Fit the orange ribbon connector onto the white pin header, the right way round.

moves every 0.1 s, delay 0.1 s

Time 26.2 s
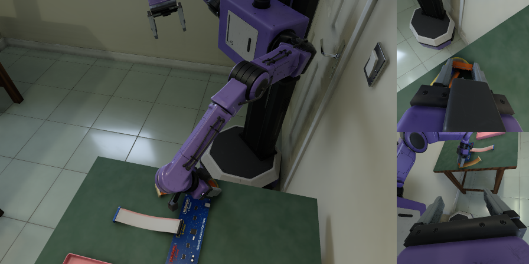C548 R472619477523560424403521487094e469599601 L510693366554577535554500416048e532611401

L501483500
L500488500
hold
L500497500
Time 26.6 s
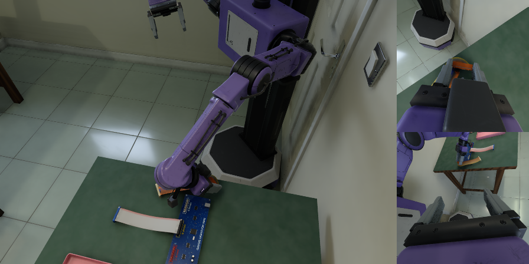C548 R472619477523560424403521486094e469599601 L510689366554577535554500416048e533609401

hold
hold
hold
hold
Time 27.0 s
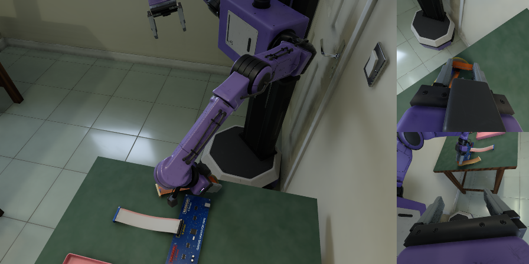C548 R472619477523560424403521487094e469599601 L510688366554577535554500416048e533608401

L495497497501502506490
L490495493502504513490
L483492488503507523490
L479490485503510530500
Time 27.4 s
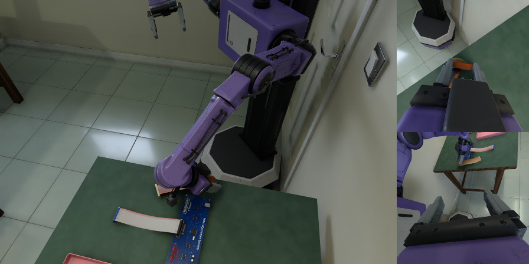C548 R472619477523560424403521486094e469599601 L508687365550580534552504415047e535606400

L475490482502512535500
L473490482501514538500
L473493482499514539500e539480483
L474495482498514539500e545486481
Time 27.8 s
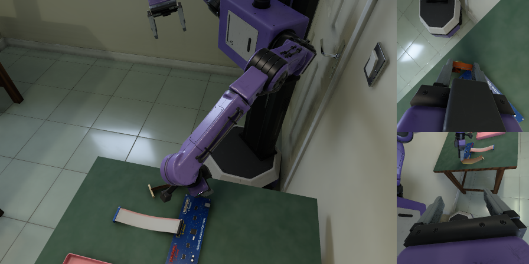C548 R472619477523560424403521486094e469599601 L501685360523592532536522409047e545599395

L475497483496514538500e549493479
L477499484495515538500
L479501485493515538500
L481504486491515538500
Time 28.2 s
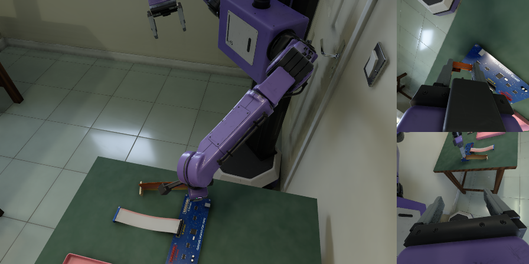C548 R472619477523560424403521486094e469599601 L494684355490596527511528405047e560598388

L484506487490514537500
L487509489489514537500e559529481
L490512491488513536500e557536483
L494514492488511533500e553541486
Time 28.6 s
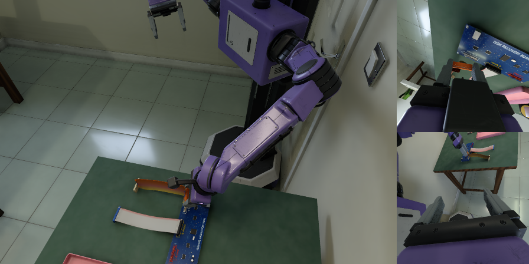C548 R472619477523560424403521486094e469599601 L489685351462590523489520403047e572602384

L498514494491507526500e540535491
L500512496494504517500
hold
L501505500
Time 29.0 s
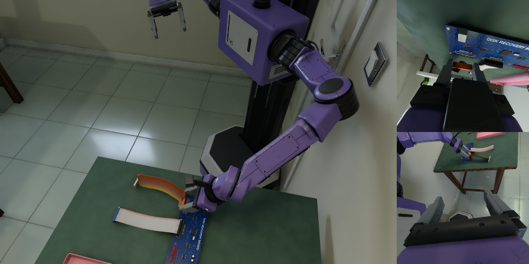C548 R472619477523560424403521486094e469599601 L487689349438577519476504403047e586613380

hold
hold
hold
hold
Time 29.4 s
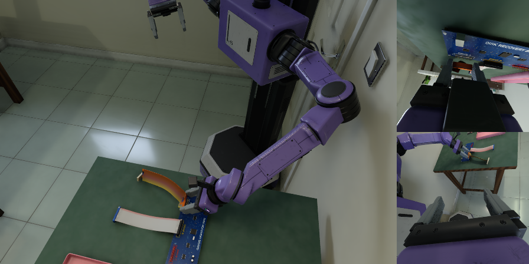C548 R472619477523560424403521487094e469599601 L488691349436575518475502403047e587614380

hold
hold
hold
hold
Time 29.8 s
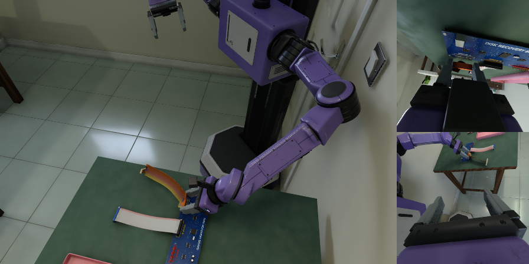C548 R472619477523560424403521486094e469599601 L488691349436575518475502403047e587614380

hold
hold
hold
hold
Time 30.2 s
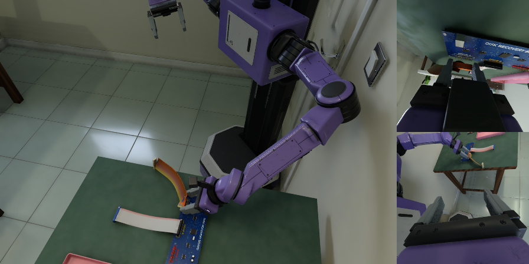C548 R472619477523560424403521486094e469599601 L488691349436575518475502403047e587614380

hold
hold
hold
hold
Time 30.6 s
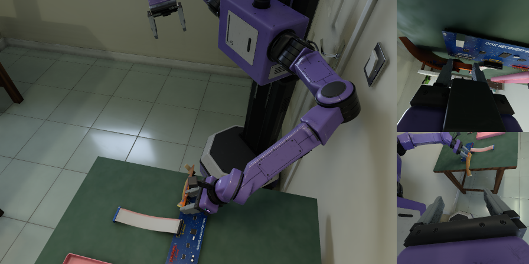C548 R472619477523560424403521486094e469599601 L488691349436575518475502403047e587614380

hold
hold
hold
hold
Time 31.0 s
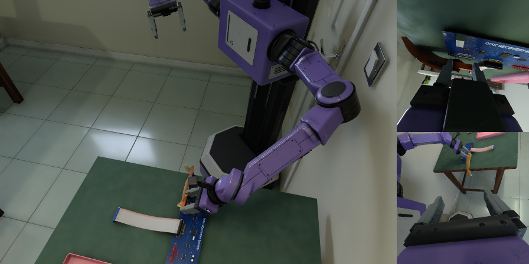C548 R472619477523560424403521487094e469599601 L488691349436575518475502403047e587614380

L502501500501501497500
L504502499503501494500
L504503499
L502504500502501496500
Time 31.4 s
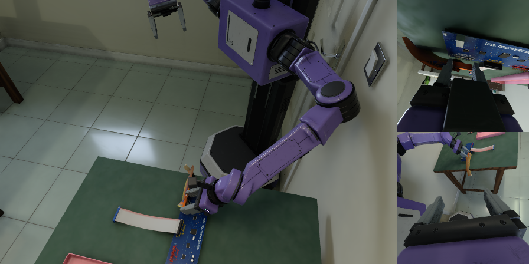C548 R472619477523560424403521487094e469599601 L488691349438576519475504403047e586614380

L501505500
L500505501
L499506500
L499507500
